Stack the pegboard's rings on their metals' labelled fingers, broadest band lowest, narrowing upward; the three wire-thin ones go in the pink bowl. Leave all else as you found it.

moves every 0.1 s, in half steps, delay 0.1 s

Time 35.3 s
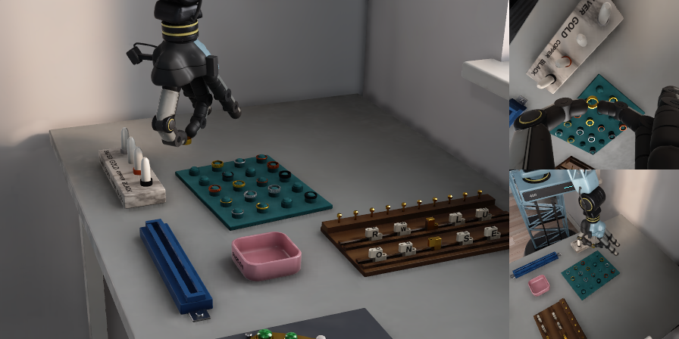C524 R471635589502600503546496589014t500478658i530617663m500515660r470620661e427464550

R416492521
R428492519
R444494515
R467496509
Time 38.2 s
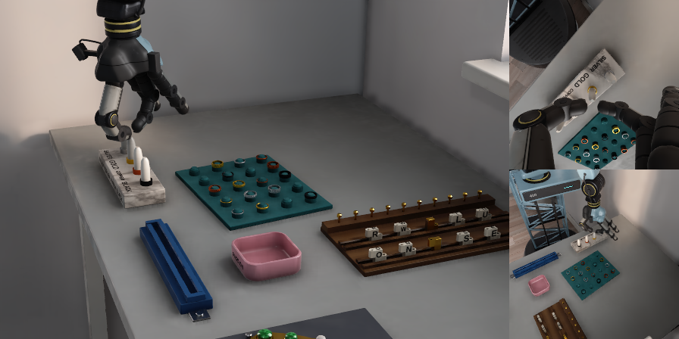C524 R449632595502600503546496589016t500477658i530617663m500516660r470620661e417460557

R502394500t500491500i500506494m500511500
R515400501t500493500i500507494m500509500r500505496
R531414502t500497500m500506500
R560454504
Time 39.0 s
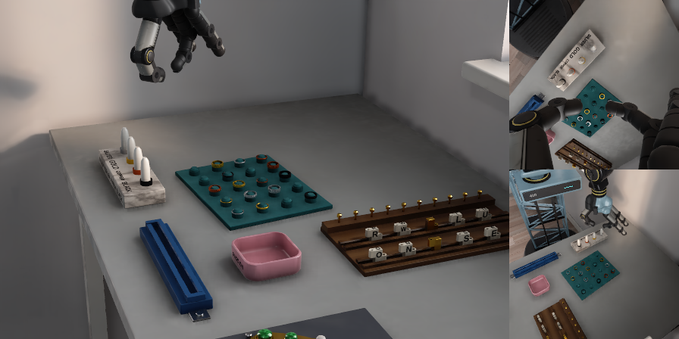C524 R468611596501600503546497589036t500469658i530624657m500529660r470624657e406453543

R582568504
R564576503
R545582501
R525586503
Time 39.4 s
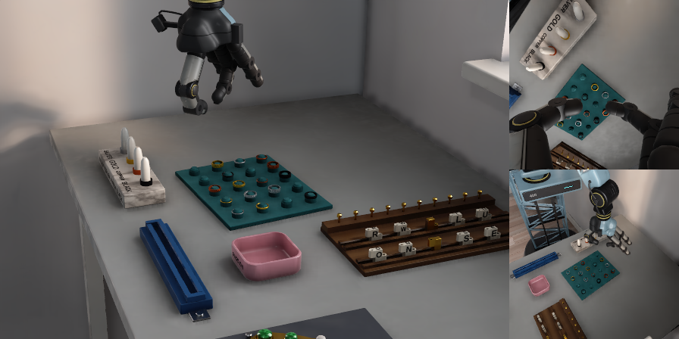C524 R484626597501600503546497589036t500469658i530624657m500529660r470625657e427464547

R511586502
R502574500
R500558500
R498532498
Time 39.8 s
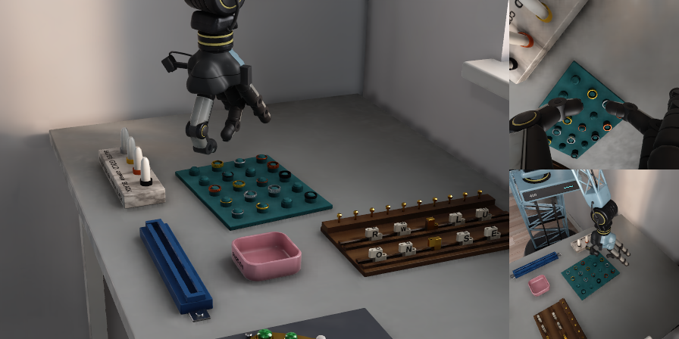C524 R487643597501600503546497589036t500469658i530624657m500529660r470625657e439474553

R498512500
hold
R500500500
hold
hold
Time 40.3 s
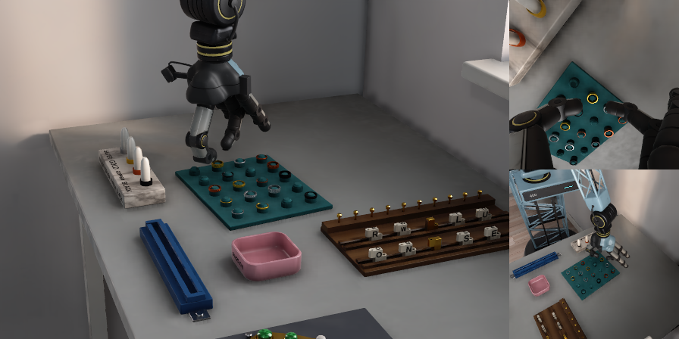C524 R487646597502600503546497589036t500469658i530624657m500529660r470625657e442477555

hold
R500512500t500506500m500497500
R500522500t500508500m500495500
R502522500
R502514498t500504500m500495500
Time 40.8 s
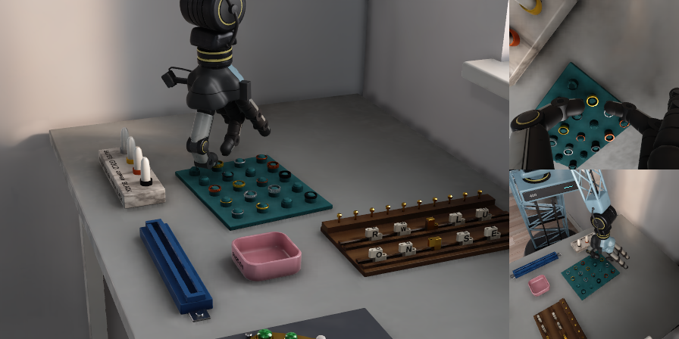C524 R487649597502600503546497589028t500474658i530624657m500526660r470625657e443478556

R500506498m500495500
Rt500501500m500495500
Rt500502499m500495500
R500500500t500503499m500495500
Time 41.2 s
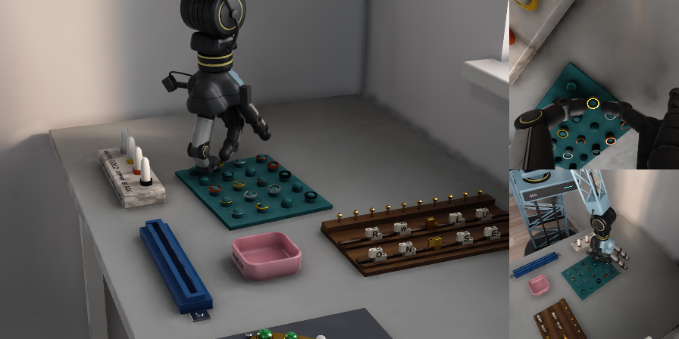C524 R487650597502600503546497589020t500477658i530624657m500520660r470625657e444479557

Rt500504500m500495500
Rm500495500
Rt500499500m500495500
Rt500500499i500498501m500499499r500498501
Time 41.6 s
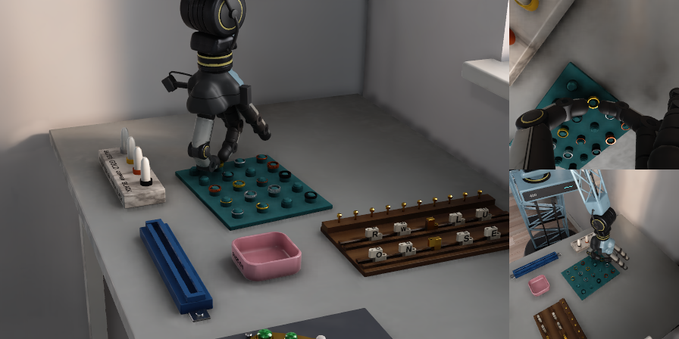C524 R487650597502600503546497589014t500479659i530624657m500516661r470625657e444479557

R500500500i500496503r500497502
Ri500496504r500496504
R500496500t500502499m500499499r500496503
R500492500i500497503m500498500
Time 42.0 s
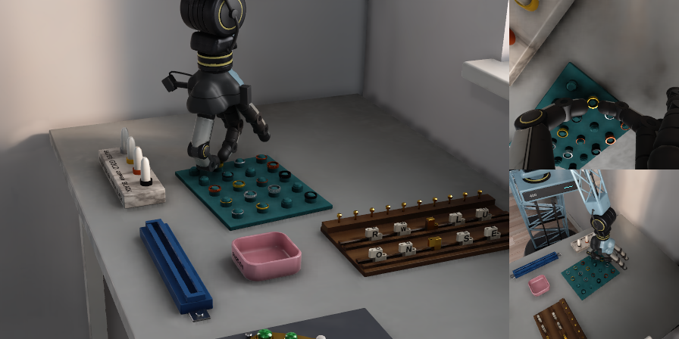C524 R487650597502600503546497589014t500479658i530622660m500516660r470622660e444479557

R496478499i500499501r500497502
R487462498
R463458497i500501499m500498499
R438462496
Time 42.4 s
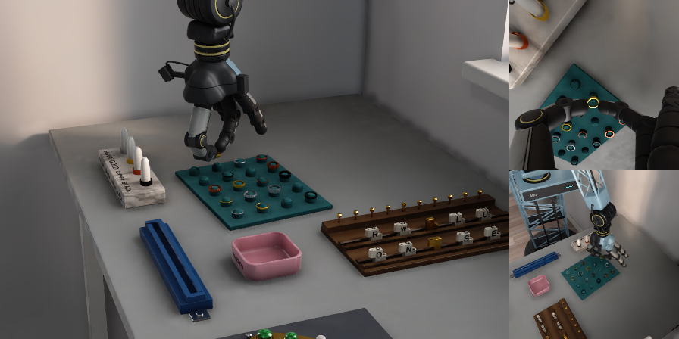C524 R485644597502600503546496589014t500479658i530620661m500516661r470618662e441476555

R422464497
R413464495
R411464495
R413466495
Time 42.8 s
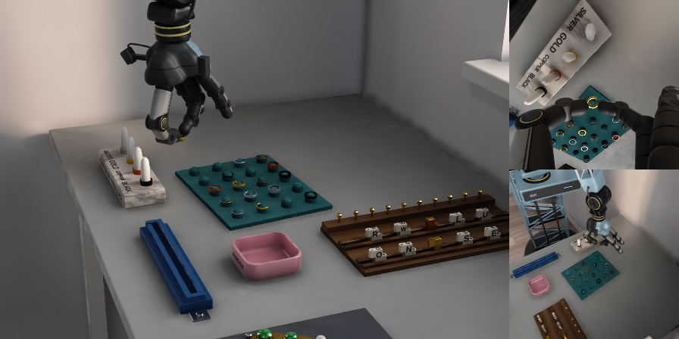C524 R467636596502600503546496589014t500479658i530617663m500516660r470618662e428466555

R420470496
R430478496
R454496497
R477514498
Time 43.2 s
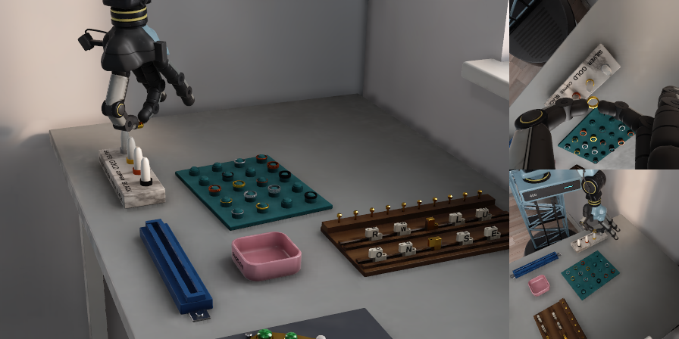C524 R451631595503600503546496589013t500479658i530617663m500516660r470618662e415459554

R492516500
R498508500
hold
hold
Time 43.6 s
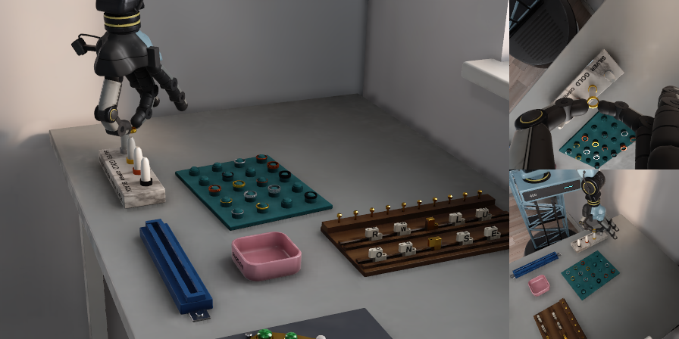C524 R449633595502600503546496589013t500479658i530617663m500516660r470618662e415459555

hold
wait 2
R500508500
R500518500
R500528500
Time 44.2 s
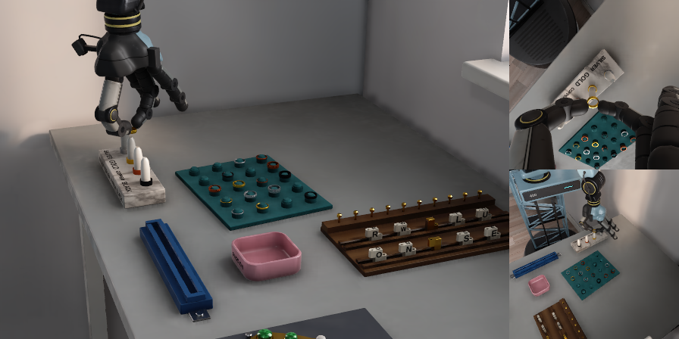C524 R449634595502600503546496589013t500479658i530617663m500516660r470618662e416459556

R500534500
R500538500
R500538500
R500528500
